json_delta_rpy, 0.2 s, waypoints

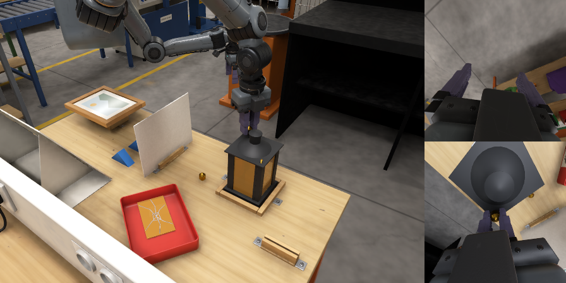R 389 -474 175, 0 0 -100, -98 -17 0, 19. L 556 213 2, 0 0 -100, 0 -100 0, 94. Base. Camera 106 -1183 684, 20 78 -59, 97 -25 -1

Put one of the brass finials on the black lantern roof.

{"right": {"position": {"x": 2.3, "y": -7.8, "z": -2.1}, "rotation": {"roll": -0.2, "pitch": -0.3, "yaw": -0.2}, "grip": 0.14}, "left": {"position": {"x": 0.3, "y": -0.2, "z": 0.0}}, "base": {"forward": -0.1, "left": -0.1, "turn_left": 0.0}}
